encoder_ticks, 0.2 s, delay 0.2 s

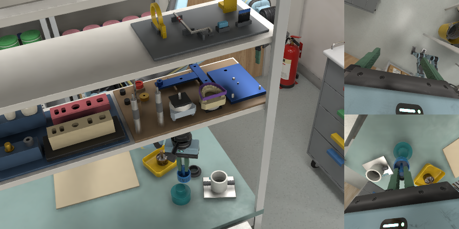R joints 138 42 -88 81 -79 106 -86, 569 -285 142, -1 -1 -100, -81 -59 1, 13. L joints 36 110 14 110 115 -100 24, 377 466 165, 0 0 -100, 0 -100 0, 110. Torso joints 355. Base. Camera 1254 -899 1161, -58 50 -64, 69 72 -7
3615,2528,1046,2971,1147,3249,1074,13,2457,3294,2204,3302,3358,908,2321,110,355,0,0,2048

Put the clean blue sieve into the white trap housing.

3609,2319,1038,2711,1126,3241,1018,0,2458,3293,2203,3302,3358,908,2321,110,355,0,0,2048
